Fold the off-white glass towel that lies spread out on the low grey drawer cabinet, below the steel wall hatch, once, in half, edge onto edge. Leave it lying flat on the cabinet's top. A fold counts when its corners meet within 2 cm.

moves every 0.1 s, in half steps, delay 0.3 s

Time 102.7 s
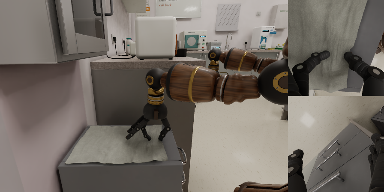C517 R601573485500600500434500425126t500425645i523574647m500574647r477574647e665524429 L507587386498600500600502498025t500524645i523397629m500481647r477397629e574522331

Lt500496500m500505500
Lt500496500m500505500
Lm500505500
Lt500497501m500505500
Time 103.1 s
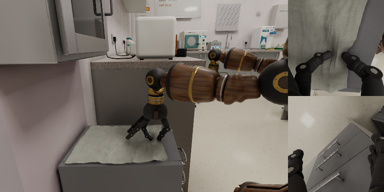C517 R601573485500600500434500425126t500425645i523574647m500574647r477574647e665524429 L507588386498600500600502498015t500519644i523397629m500487647r477397629e574522331

Lt500497501m500505500
Lt500497501m500505500
Lt500496501m500505500
Lt500496501m500506500
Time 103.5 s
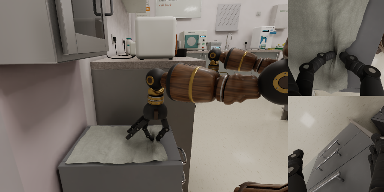C517 R601573485500600500434500425126t500425645i523574647m500574647r477574647e665524429 L507588386498600500600502498006t500515644i523397629m500492647r477397629e574522331

Lt500496500
Lt500498499m500505498
Lt500493498i500502502m500511495r500502502
Lt500492497i500507506m500514494r500507506
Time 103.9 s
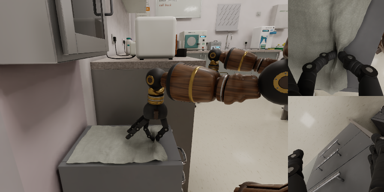C517 R601572485500600500434500425126t500425645i523574647m500574647r477574647e665524429 L507587386497600500600503498000t500513645i523397629m500495648r477397629e574522331

Lm500513494
Li500507506r500507506
L502504499i500506505r500506505
L502498499i500506505r500506505
L504488498499500498500i500506504r500506504
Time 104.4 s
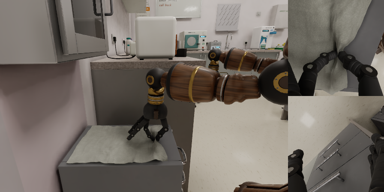C517 R601573485500600500434500425126t500425645i523574647m500574647r477574647e665524429 L507587386497600500600503498000t500513645i523403634m500495648r477403634e574522331

L506470499501500497500
L507454501503500496500
L509442500502500495500
L513438500501500493500
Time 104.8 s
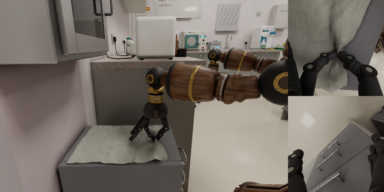C517 R601573485500600500434500425126t500425645i523574647m500574647r477574647e665524429 L507586386498600500600502498000t500513645i523411640m500495648r477411640e574522331

L519434501502500492500
L522430502504500491500
L523428504504500491500
L523432505502500492500
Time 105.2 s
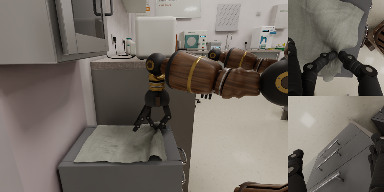C517 R601573485500600500434500425126t500425645i523574647m500574647r477574647e665524429 L510573386503600501600497498000t500513645i523415643m500496648r477415643e573522329

L519448506501500493500t500492497
L513470502
L504486500501500497500
hold
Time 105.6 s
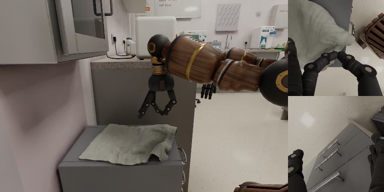C517 R601572485500600500434500425126t500425645i523574647m500574647r477574647e665524429 L515559386508600503600492498000t500511645i523415643m500498647r477415643e571521326

Lm500508495
hold
hold
L499504494t500501499i500492495m500500498r500492495
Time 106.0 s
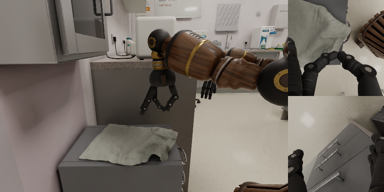C517 R601573485500600500434500425126t500425645i523574647m500574647r477574647e665524429 L516556386510599504599490498000t500511645i523415643m500498647r477415643e570521326

L497508486499500503500t500513500i500486490m500485500r500486490
L494516476498500505500t500521500i500488491m500475500r500488491
L492522468498500505500i500487489m500476501r500487489
L490526460498500505500i500491492r500491492
